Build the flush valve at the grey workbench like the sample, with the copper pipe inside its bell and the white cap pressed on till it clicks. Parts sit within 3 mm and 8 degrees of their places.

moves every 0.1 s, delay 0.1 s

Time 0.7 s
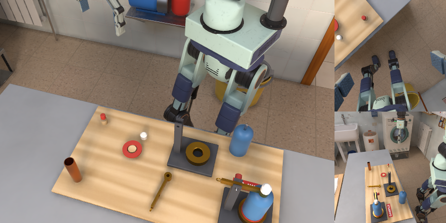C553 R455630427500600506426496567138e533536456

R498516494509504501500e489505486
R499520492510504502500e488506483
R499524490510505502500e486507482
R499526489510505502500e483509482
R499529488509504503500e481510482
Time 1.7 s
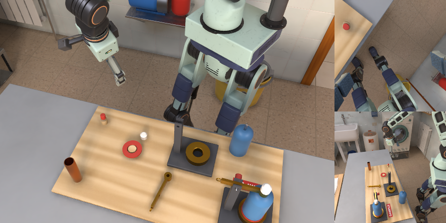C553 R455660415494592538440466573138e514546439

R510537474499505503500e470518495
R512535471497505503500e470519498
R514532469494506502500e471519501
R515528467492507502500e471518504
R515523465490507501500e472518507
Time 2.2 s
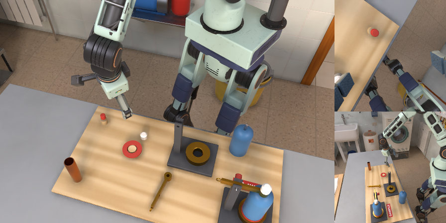C553 R461679399493593535450466580138e498556435

R515518465489507500500e474518509
R515513465489508500500e475517511
R513507467489509500500e478515511
R511502468488509499500e480514512
R509499471489508498500e482513513
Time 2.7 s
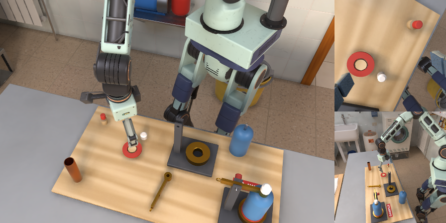C553 R469686381496598517464482592138e484566439

R507497476490507499500e485512512
R505496478491507499500e488510511
R503495483493505499500e491508508
R502496488495504499500e493506506
R501497493497502499500e496503504
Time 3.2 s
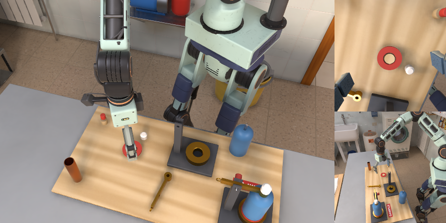C553 R472684369499600502475498597138e477572444

R501499497e498501502
hold
hold
R500500500500501500500
R500500500500501500460
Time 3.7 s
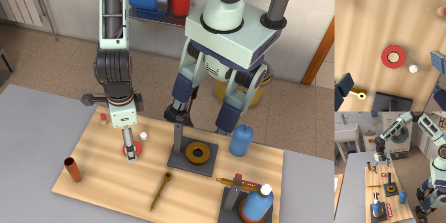C553 R472683367500600500476500597138e475573445

R501505502500500500460
R502512505500499500460
R503517506500500500460
R503519504500500500466
R501518501
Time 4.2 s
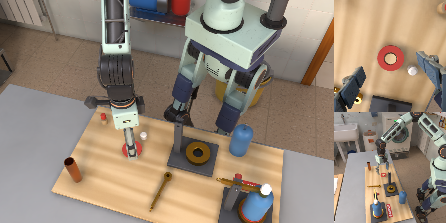C553 R473689369500600500477500597092e475574445

R500518501
R501515500e495509498
R500511500
R500505500
R500502501
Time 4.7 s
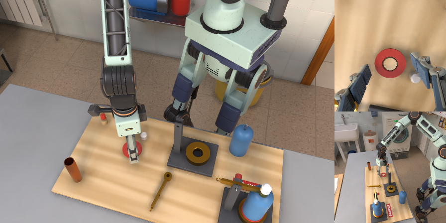C553 R473697369500600500476500597080e473579443

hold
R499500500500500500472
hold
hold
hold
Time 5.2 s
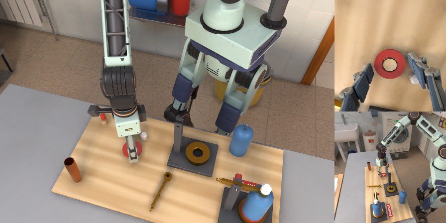C553 R473697370500600500476500597064e473579443

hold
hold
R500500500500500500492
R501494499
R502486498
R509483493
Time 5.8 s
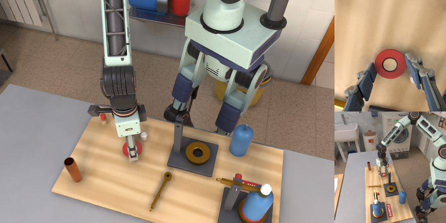C553 R473696369500600500476500597058e473578443

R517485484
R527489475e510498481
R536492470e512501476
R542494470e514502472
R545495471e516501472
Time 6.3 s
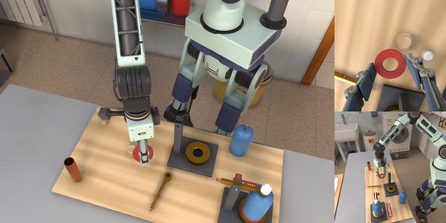C553 R484689360500600500476500597059e478576436

R545496475499500500500e517500474
R547497480e518499477
R547496489e517496483
R543496500
R536497513
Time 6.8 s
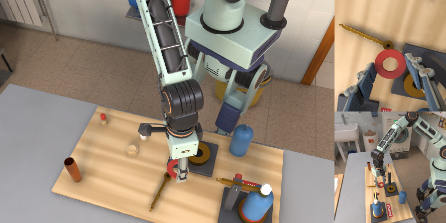C553 R509687348499600500476500597058e488575422

R528498525
R517500531
R508503532e498488516
R502505524
R499506514
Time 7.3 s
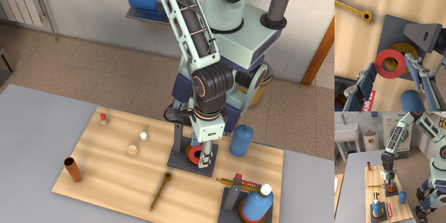C553 R523686361499600499476501597058e492567427

R500504506
R500502502
hold
hold
R499504500
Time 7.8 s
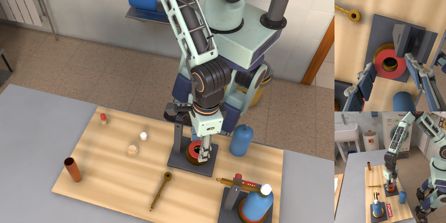C553 R522688364500600500476500597058e491566428

R498508501
R499509500
R500506500
R500503500
R500501500
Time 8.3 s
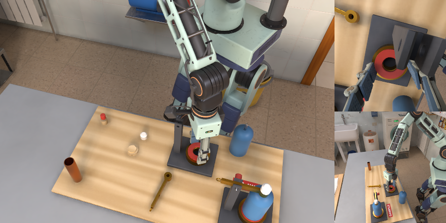C553 R522692365500600500476500597058e491568427

hold
hold
R500500500500500500514
hold
hold
hold
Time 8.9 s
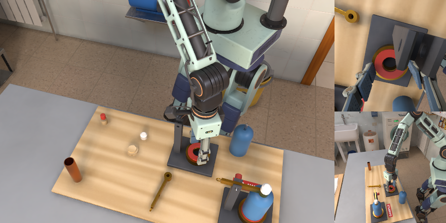C553 R522692364500600500476500597066e491568427

hold
hold
R500496499500500500480
R500490498
R500486490
R500485478
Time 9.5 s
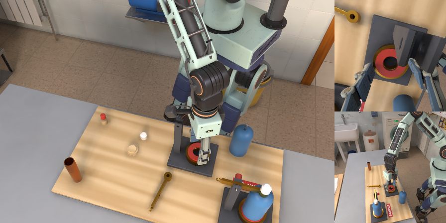C553 R522690364500600500476500597060e491567427

R496486467e499512487
R488487459e497518484
R477488461e496518486
R467489468e494515491
R459490479e491511499
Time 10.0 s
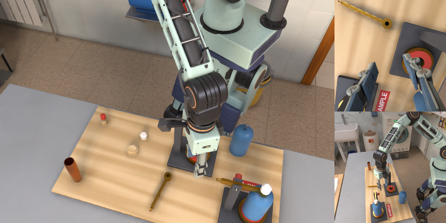C553 R517682347500600500476500597052e491573421

R452490488e488509505
R450491496e486507510
R450492502e486505512
R449492505e486505512
R450492507e487505512
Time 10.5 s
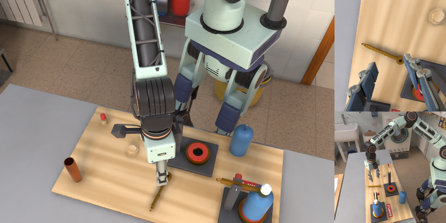C553 R492677341500600500476500597052e484578424

R449492508e488506511
R449493508e489508509
R450493508e490509507
R450494508e490511504
R450494507e491513501
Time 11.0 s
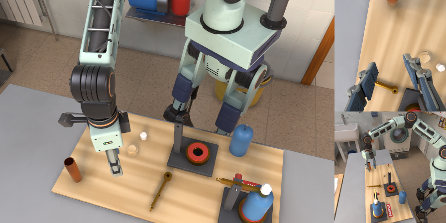C553 R464673345501600500476500597052e478582429

R450494506e492516497
R455495504501500501500
R464498501
R475501499
R485502498
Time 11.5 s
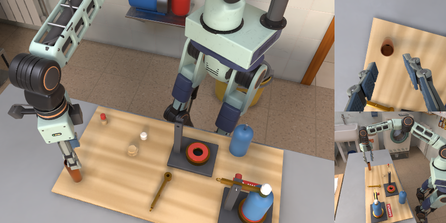C553 R439670348501600501476500597052e474591427

R492502499
hold
hold
hold
R500511499
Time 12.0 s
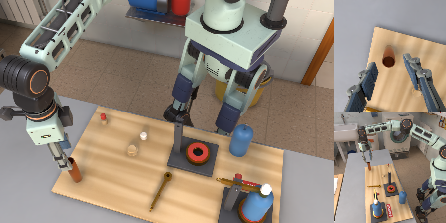C553 R435671347500600501476499597052e474594425

R501522498
R501527498
R501526498
R500521499
R500514500
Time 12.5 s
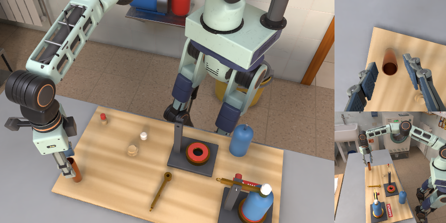C553 R435681346500600501476499597052e473598424

hold
hold
R499500500
R500500500500499500465
hold
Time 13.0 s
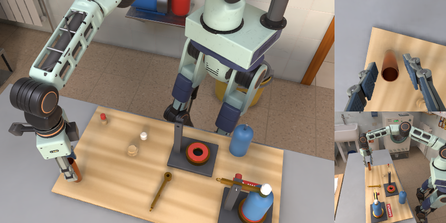C553 R435685346500600501476499597052e473600424

hold
hold
hold
hold
R500499500
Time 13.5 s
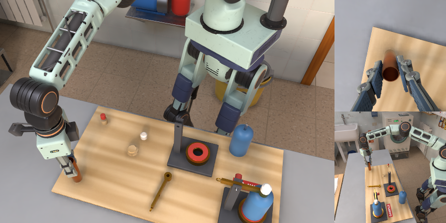C553 R435685346500600501475499597027e473600424

R500491500
R501482499e501494503
R508479498
R516482497500499500500
R531484497500497500500
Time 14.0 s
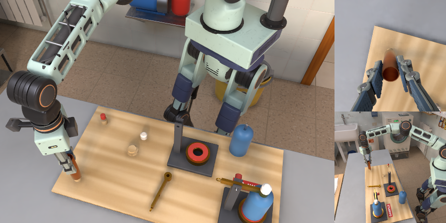C553 R436679346500600501475499597027e473597425

R542486498500496500500
R548487499500496499500
R551487500500496499500e507477509
R551487502500496499500e508478509
R550487503500496499500e509479507
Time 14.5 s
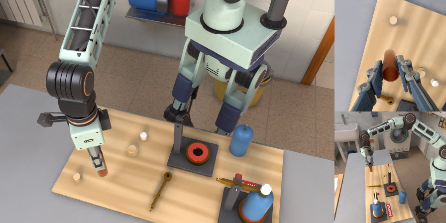C553 R459671345499600500469500595027e477584429

R551488504500496499500
R551489505501496499500
R551489507501496499500
R551490508500496499500e512482504
R551491509500497499500e512484504
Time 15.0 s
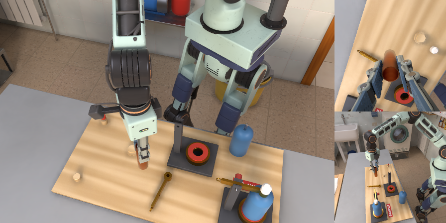C553 R486665348500600501462499592027e484571432

R551493511500497499500e513485503
R550496514500496499500e513485503
R547499518501496499500e512486503
R539505520501496500500e510489504
R530511521500497500500e506492505
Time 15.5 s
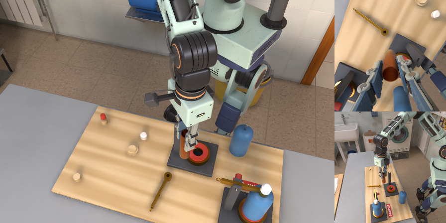C553 R514662355500600500456500590027e491562434

R518517520500497499500
R507520516
R501518509
R499512503
R500505501
